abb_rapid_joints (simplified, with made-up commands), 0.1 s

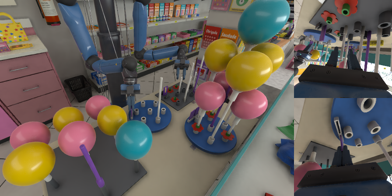R joints -33 12 99 -23 -91 47, 539 -25 847, 48 -16 -87, 33 95 0, 6. L joints 57 -10 116 57 -97 -75, 398 363 877, 72 -43 -54, 50 86 -1, 30. Torso joints 646. Base. Camera 1042 -146 1314, -73 30 -62, 37 93 1
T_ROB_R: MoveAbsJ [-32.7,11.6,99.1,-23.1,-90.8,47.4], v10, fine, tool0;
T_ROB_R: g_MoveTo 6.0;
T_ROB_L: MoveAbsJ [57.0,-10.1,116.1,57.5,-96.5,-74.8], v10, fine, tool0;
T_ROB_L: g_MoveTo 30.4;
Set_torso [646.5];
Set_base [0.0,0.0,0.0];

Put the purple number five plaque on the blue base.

T_ROB_R: MoveAbsJ [-32.7,11.6,98.9,-23.0,-90.5,47.5], v30, fine, tool0;
T_ROB_R: g_MoveTo 0.3;
Set_base [0.2,-0.1,0.0];
